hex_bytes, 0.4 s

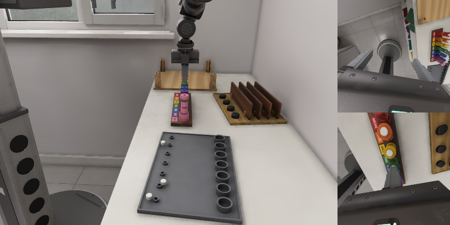R 67 331 1042, 1 100 1, 100 -1 -6, 0. L -300 55 1278, 0 100 0, 85 0 -52, 110. Camera 473, 0 42 91, 100 0 0

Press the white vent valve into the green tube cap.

808803719800800800FFF800800800800800800000
